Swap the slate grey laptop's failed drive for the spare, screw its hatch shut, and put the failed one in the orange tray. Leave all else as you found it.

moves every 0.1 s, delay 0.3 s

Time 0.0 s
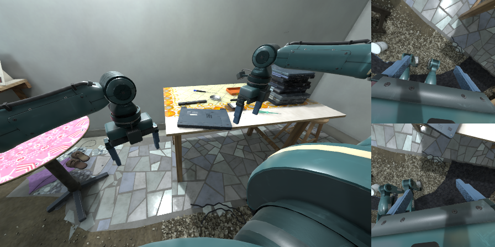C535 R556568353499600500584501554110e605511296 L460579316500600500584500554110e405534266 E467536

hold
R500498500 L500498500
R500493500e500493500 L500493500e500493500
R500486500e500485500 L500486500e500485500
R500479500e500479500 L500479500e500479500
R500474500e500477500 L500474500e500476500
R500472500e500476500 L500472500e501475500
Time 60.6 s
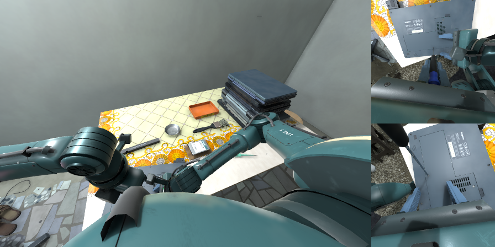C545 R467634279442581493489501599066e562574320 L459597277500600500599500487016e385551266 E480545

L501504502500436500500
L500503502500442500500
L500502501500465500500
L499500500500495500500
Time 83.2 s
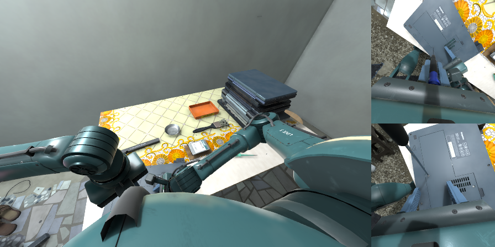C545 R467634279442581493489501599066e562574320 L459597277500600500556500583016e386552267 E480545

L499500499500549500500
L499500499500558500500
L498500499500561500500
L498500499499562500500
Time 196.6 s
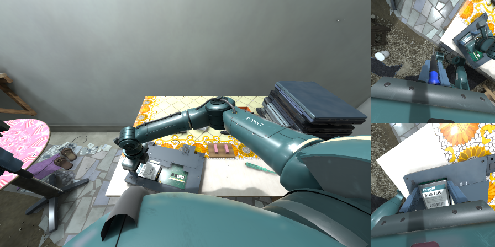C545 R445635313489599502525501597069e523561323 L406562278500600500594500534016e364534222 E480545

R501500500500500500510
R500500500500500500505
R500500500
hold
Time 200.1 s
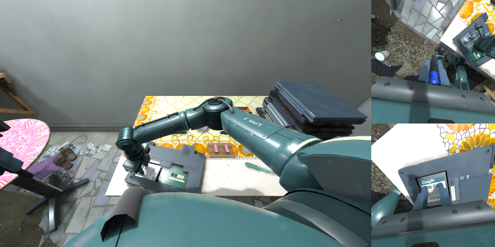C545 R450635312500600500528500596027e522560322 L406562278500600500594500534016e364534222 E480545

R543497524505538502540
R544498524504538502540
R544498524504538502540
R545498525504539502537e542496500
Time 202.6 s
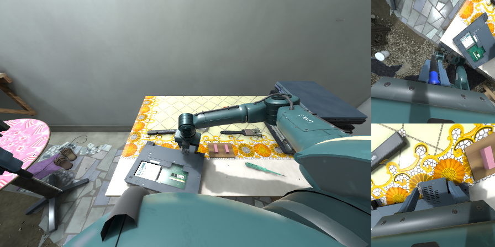C545 R499636340504599517597500476073e569560324 L406562278500600500594500534016e364534222 E480545

hold
R500500500500500500495
hold
R500500500500500500494
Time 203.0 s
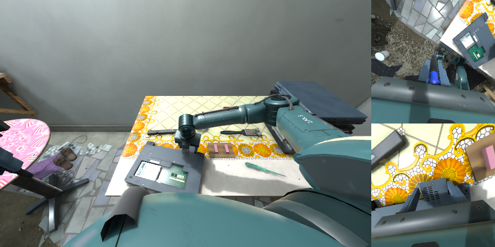C545 R500637340504599517597500476067e569560324 L406562278500600500594500534016e364534222 E480545

hold
R500500500500500500494
hold
hold
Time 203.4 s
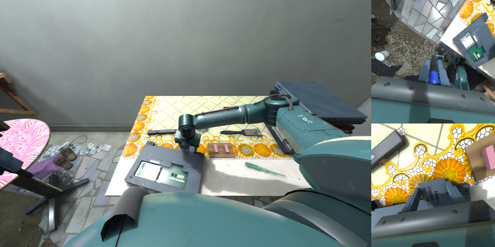C545 R500637340504599517597500476063e569560324 L406562278500600500594500534016e364534222 E480545

hold
R500498500
R499495499e499494502
R497493496
R495492491501500500500
R491493484
R487495479501500500500
R485497474501501499500
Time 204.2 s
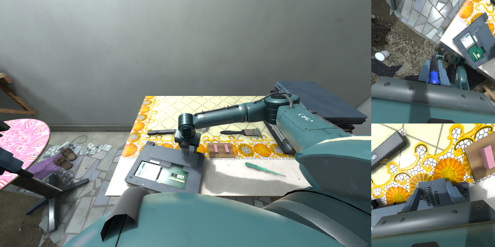C545 R499635339504599517597500476063e568559325 L406562278500600500594500534016e364534222 E480545

R484498472502501499500
R483499472
R484500474501500500500
R487501479501500500500
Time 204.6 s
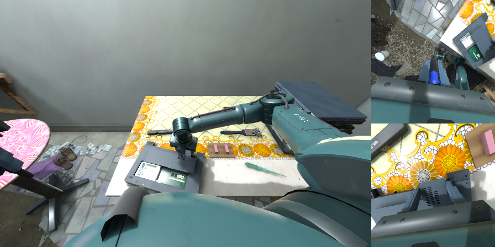C545 R495633331505598518597500475063e564560325 L406562278500600500594500534016e364534222 E480545

R491501484
R495502491
R498502496
R500502499
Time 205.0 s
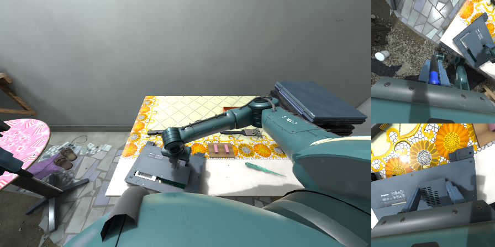C545 R488633320506598520597500475063e556564326 L406562278500600500594500534016e364534222 E480545

hold
hold
hold
hold
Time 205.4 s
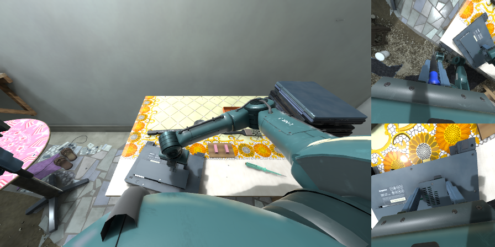C545 R487633318506598520597500475063e555564325 L406562278500600500594500534016e364534222 E480545

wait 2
R500502500
R500504500500501500500
R499505499
R499505499
R499505500e497500500
R500504500500500500510e498498501
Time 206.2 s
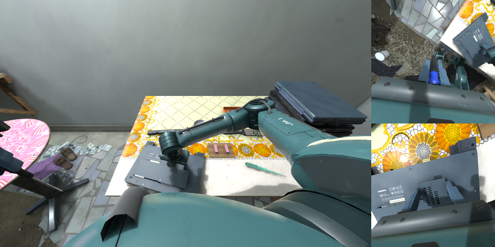C545 R487634318506598520597500475063e555565325 L406562278500600500594500534016e364534222 E480545

hold
R500503501500500500505
R499503501
hold
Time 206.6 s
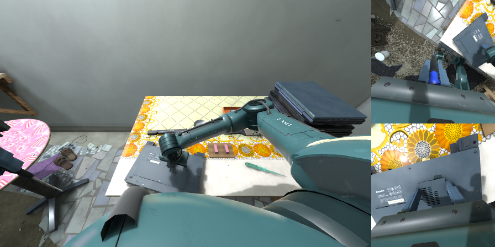C545 R487636318506598520597500474066e554565326 L406562278500600500594500534016e364534223 E480545

hold
hold
hold
R500500500500500499497
R499497499500500499494
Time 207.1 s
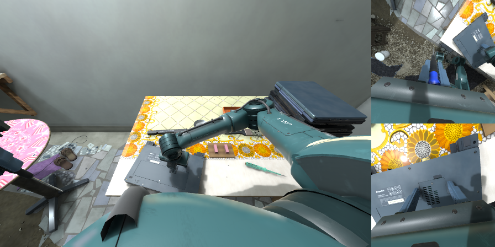C545 R487636318505598520597500474070e555565326 L406562278500600500594500534016e364534223 E480545

R495496493499500500494
R491496487498500501494
R489498483498500500494
R489499484498501500494
R491502486498500500494
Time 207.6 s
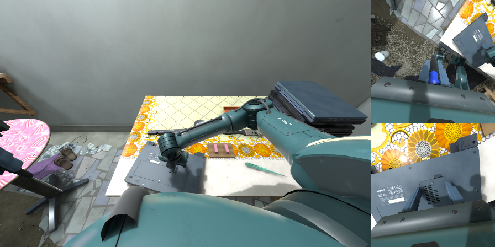C545 R485634316505598520597500474058e553565325 L406562278500600500594500534016e364534222 E480545

R494504491498500501494
R497505494499500500494
R498504497500500500494
R499503498500500500495
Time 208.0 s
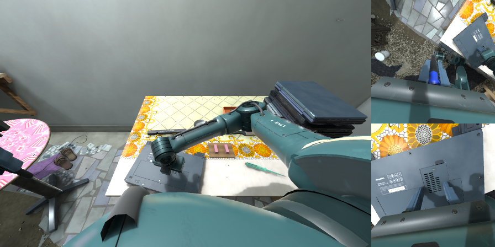C545 R482635310505598517597499474046e548567325 L406562278500600500594500534016e364534222 E480545

R499502498
R500502497
hold
hold
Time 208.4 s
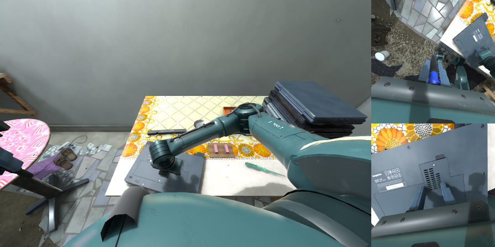C545 R481636309505599516596499474038e548568324 L406562278500600500594500534016e364534222 E480545

hold
R500498499 L507502504500502500500
R501494499500497500500 L516504508500503500500e503495516
R503491502502492501500 L529507515500506500500e505491527
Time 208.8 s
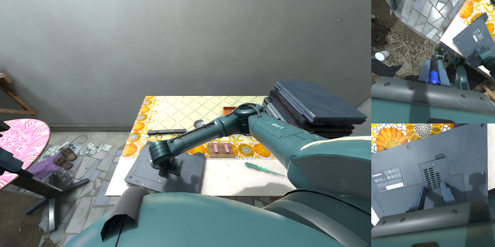C545 R481636308505598517596500473038e548568324 L406562278500600500594500534016e364534222 E480545

R506490505504485502516 L541509521500509500500
R509492509507475504500 L549512526500511500500e515490550
R509495514509468505524e527482505 L552514528500511500500e520490553
R507498518510464505500e529481503 L552514527501511499500e525495552
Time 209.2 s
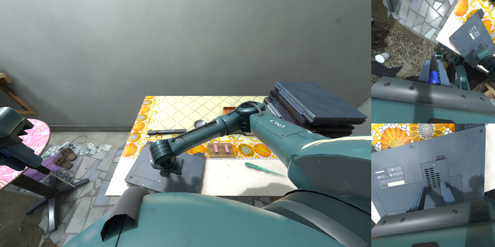C545 R482633309502598519599502484042e550566325 L417565284499600500596501526016e366532234 E480545

R503498522510463505500e531480501 L553515527501511499500e529501552
R502499525510462506500e534481498 L552517527500511499500e534504550
R504499525510462506500e536481496 L552517527500511500500e537505547
R511499518511462505500e539482492 L552518527501511500500e540506542
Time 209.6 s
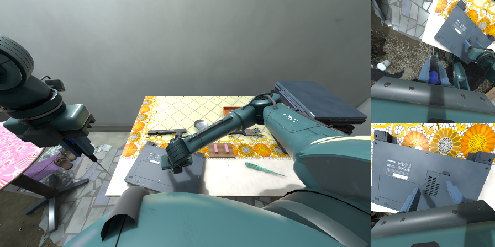C545 R485631315484595528596508528066e559560327 L436570294500600500599500513016e373529251 E480545

R516498509511462505500e541482489 L552519528501511499500e542506539
R522500497510463505500e542483485 L552520528501511499500
R525501487509467505500e538486483 L550520527500511499500
R520504485507475504500e527492486 L549520525500511500500
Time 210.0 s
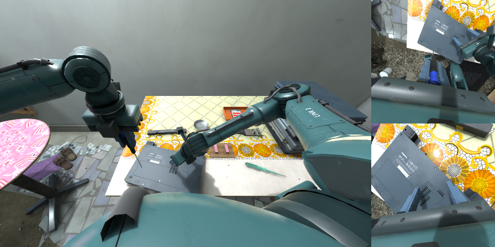C545 R488631323461588527567507574066e573552325 L458577305499600500600501497016e388531270 E480545

R510506489504484502500e515498492 L545521524501510500500
R502506495502492501500e503501498 L535521519501507499500
R499506499e498502501 L523519513501505499500
R498503501e497503501 L511514507
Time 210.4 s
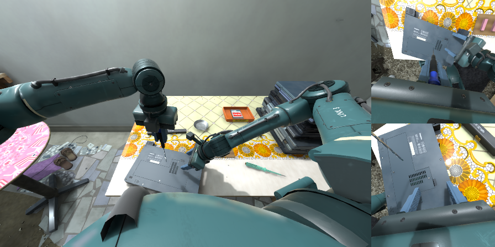C545 R496632318445582516528500596066e589547318 L481587316499600500598501479016e412535286 E480545

L504510503
hold
hold
hold
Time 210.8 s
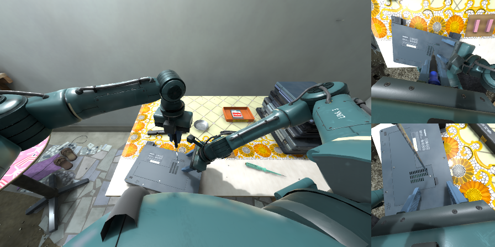C545 R496633318444582515526499597066e589547318 L487593320500600500597500475016e419538288 E480545

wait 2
R500501499 L501501501499488500500
R501502498499499499500 L501501501499474500500
R501502497 L502502501499458500500
R501501498 L502502501500447500500
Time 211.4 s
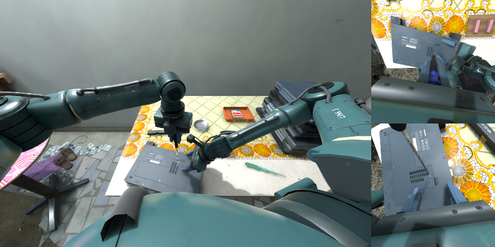C545 R496633318444582515526499597066e589547318 L487593320500600500597500476016e419539288 E480545

L502503501500441500500
L502503501500441500500e503501501
L501503502500440500500
L501502502500442500500
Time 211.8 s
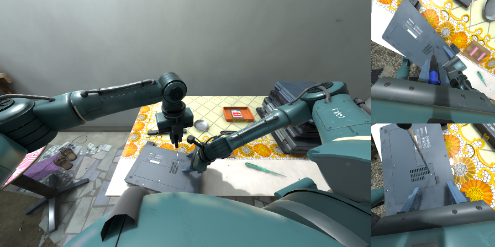C545 R496634317445582514525500597066e589547318 L488594320500600499592500539016e420540288 E480545

L501502501500452500500
L501502501500464500500e502499501
L501501501500480500500
hold
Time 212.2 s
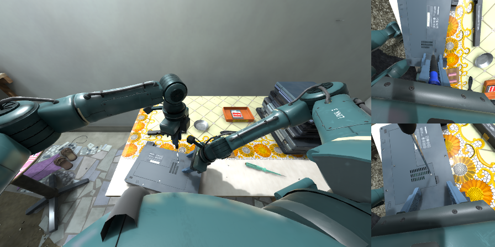C545 R496634317445582514525500597066e589548318 L489596321500600499527500596016e421542288 E480545

L500499500
R500500500
hold
hold
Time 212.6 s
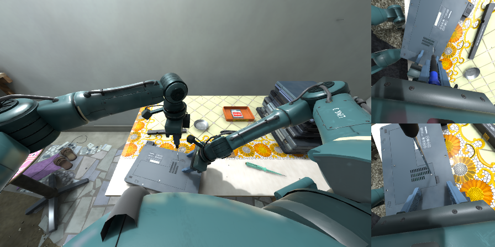C545 R496633317445582514525500597066e589547318 L489595321501600499509500600016e421540289 E480545

R500501500 L500501500500498501500
R500503500 L500502499501497501500
R500504500 L500503499
R500503500 L500504500500499500500
L500505501
L500505501
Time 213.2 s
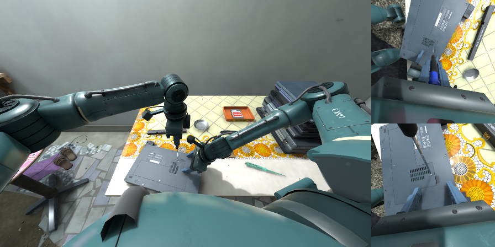C545 R496634317445582514525500597066e589547318 L489596321500600500507500600016e421541289 E480545

L500503500
hold
hold
L499503500500525500500
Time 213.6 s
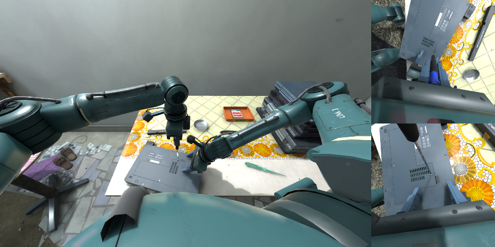C545 R496634317444582514525500597066e589548319 L489597321500600500506500600016e421541289 E480545

L499504499500550500500
L499504499500561500500
L499504499500563500500e497498499
L499504499499564500500e497496499
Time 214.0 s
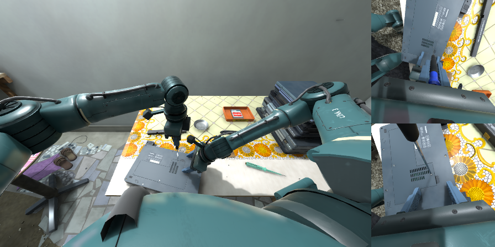C545 R496634317444582514525500597066e589547319 L489597321500600500538500592016e421541289 E480545

L498504499499564500500e497498499
L498504499499564500500e497500499
L498504500499563500500e497499499
L498504501500563500500
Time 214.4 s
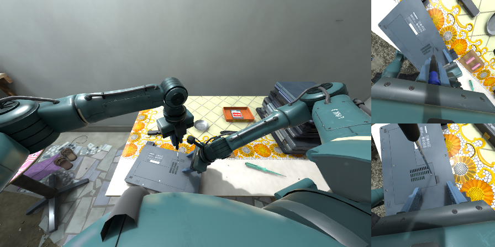C545 R496634317444582514525500597066e589548319 L488597321500600500592500539016e420541289 E480545

L498504501500563500500
L498504501500563500500
L498504502500563500500
L499504502500563500500e500499500
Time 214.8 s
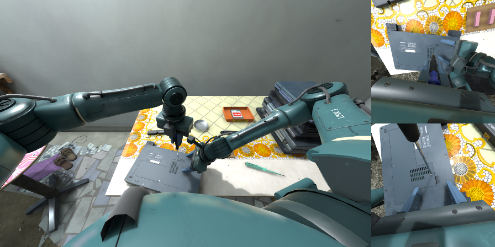C545 R496634317444582514525500597066e589548319 L488597321500600500588500452016e420540289 E480545

L499504502500563501500e500497500
L500504502500563501500e501499500
L500504502500562500500e500501500
L500504502500563500500e500500500
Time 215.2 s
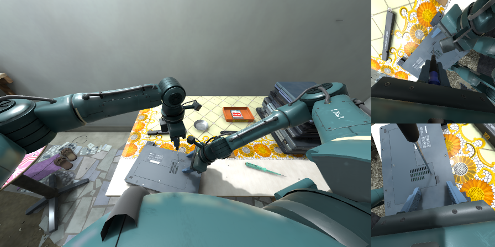C545 R496635317445582514525500597066e589548319 L487598321500600500517500401016e419541288 E480545

L500504502500562500500e502499501
L501504502500563500500
L501504501500563500500
L502504501500562500500
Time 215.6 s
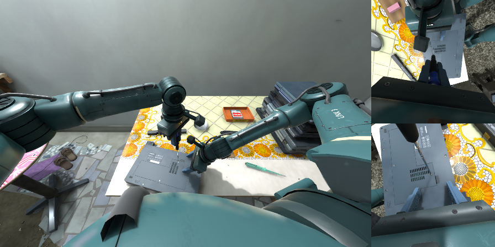C545 R496634317444582514525500597066e589548319 L487597322500600500434500425016e420539289 E480545

L502504501500563500500e503499501
L502504500500563500500
L501503500500558500500
L501502500500534500500
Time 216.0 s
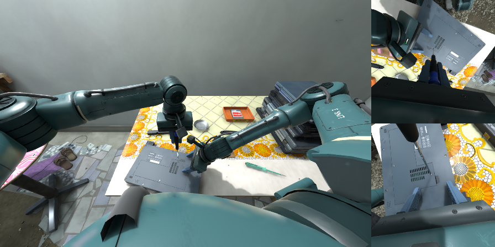C545 R496634317444582514525500597066e589548319 L488597322500600500400500505016e421539289 E480545

L500500500500504500500
L499500501500473500500
L498500501500451500500e497498499
L498500501500441500500
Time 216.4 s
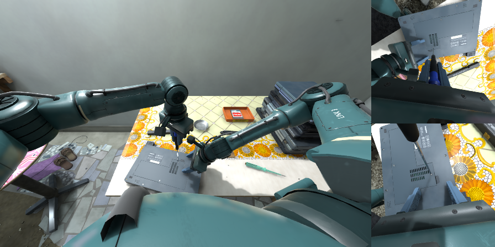C545 R496634317444582514525501597066e589548318 L488597322499600500421499561016e421539289 E480545

L498500500501439500500
L499500500501439500500
L499500499500439500500e497499499
L499500499500438500500
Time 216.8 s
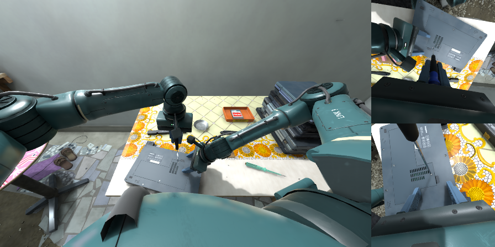C545 R496634317444582514525501597066e589548318 L488597322499600500400499499016e421538289 E480545

L498500499500439500500
L499500499500438500500
L499500498500437500500e499498500
L500500498500437500500
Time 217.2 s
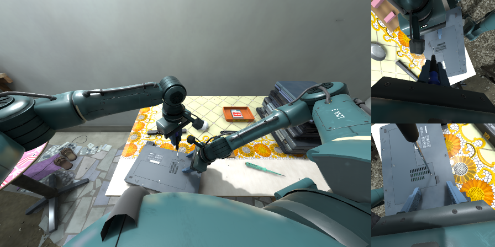C545 R496634317444582514525501597066e589548318 L487597322499600500445500416016e420539288 E480545

L500500499500438500500
L501500499500439500500
L501500499500438500500
L501500499501439500500e500499500
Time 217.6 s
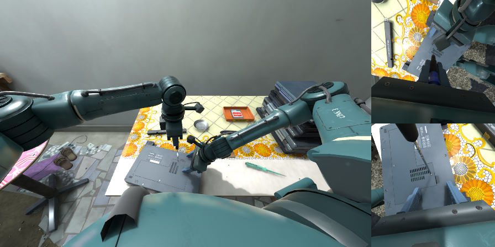C545 R496634317444582514525501597066e589547318 L487597321499600500520500402016e420538288 E480545

L501500499501438500500
L502500500500438500500
L502501500500437499500e500500500
L502500501500438499500
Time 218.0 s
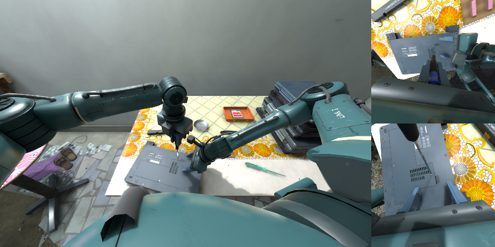C545 R496634317444582514525501597066e589548318 L487597321499600500588501453016e420540288 E480545

L501500500500439500500
L501500501500438500500
L501500501500438500500
L501500502501438500500e503500501
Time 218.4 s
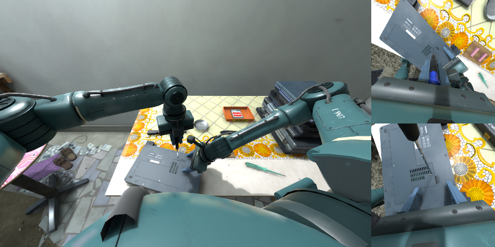C545 R496634317444582514525501597066e589547318 L488597321500600500592500539016e420539289 E480545

L501501502501442500500
L501502502500464500500
L500503500500485500500
L500504500500497500500
